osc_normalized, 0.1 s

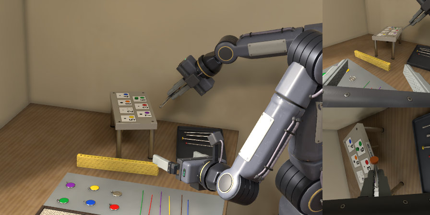R 579 141 172, 61 32 -73, -60 -42 -68, 7. L 316 375 140, 97 -17 -17, -20 -97 -15, 110. Camera -488 1219 760, 66 -64 -39, -68 -73 6

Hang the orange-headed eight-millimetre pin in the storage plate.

[0.049, 0.027, 0.031, -0.123, -0.107, 0.124, 1.00, 0.000, 0.000, 0.000, 0.000, 0.000, 0.000, -1.00]
